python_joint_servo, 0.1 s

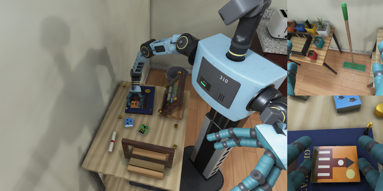R joints 36 64 -127 47 -144 -61 -65, 265 -476 48, 38 60 -71, 80 -59 -7, 63, tips 19 -39 131, 19 40 131, -19 40 131, -19 -40 131. L joints 17 93 36 126 -76 80 -82, 415 288 706, 77 -26 -58, -47 -85 -24, 112, tips 19 66 131, 19 -66 131, -19 -66 131, -19 66 131. Torso joints 889. Base. Camera 635 346 1089, -33 -60 -73, -87 49 -2
right.servo_j([0.623, 1.120, -2.224, 0.818, -2.519, -1.070, -1.131])
right.gripper.move(0.063)
right.move_thumb(0.019, -0.039, 0.131)
right.move_index(0.019, 0.040, 0.131)
right.move_middle(-0.019, 0.040, 0.131)
right.move_ring(-0.019, -0.040, 0.131)
left.servo_j([0.305, 1.620, 0.621, 2.198, -1.326, 1.391, -1.426])
left.gripper.move(0.112)
left.move_thumb(0.019, 0.066, 0.131)
left.move_index(0.019, -0.066, 0.131)
left.move_middle(-0.019, -0.066, 0.131)
left.move_ring(-0.019, 0.066, 0.131)
torso.move(0.889)
base.move(0.000, 0.000, 0.000)

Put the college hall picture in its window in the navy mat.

right.servo_j([0.605, 1.098, -2.214, 0.783, -2.503, -1.087, -1.134])
right.move_thumb(0.019, -0.040, 0.131)
right.move_middle(-0.019, 0.022, 0.129)
right.move_ring(-0.019, -0.023, 0.129)
left.servo_j([0.305, 1.621, 0.621, 2.198, -1.326, 1.390, -1.426])
